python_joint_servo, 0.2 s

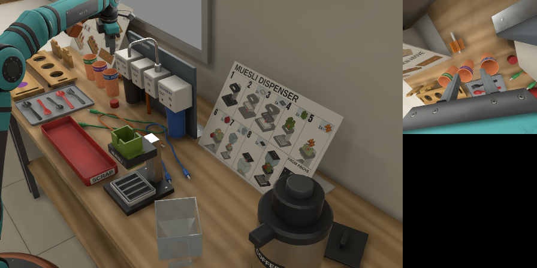R joints -38 23 68 9 83 -139, 713 548 180, -2 18 -98, -8 -98 -18, 46. Base. Camera 245 -946 835, 42 71 -57, 86 -51 0
arm.servo_j([-0.659, 0.406, 1.181, 0.154, 1.452, -2.419])
arm.gripper.move(0.046)
base.move(0.000, 0.000, 0.000)

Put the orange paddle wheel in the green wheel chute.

arm.servo_j([-0.675, 0.515, 1.094, 0.138, 1.434, -2.503])
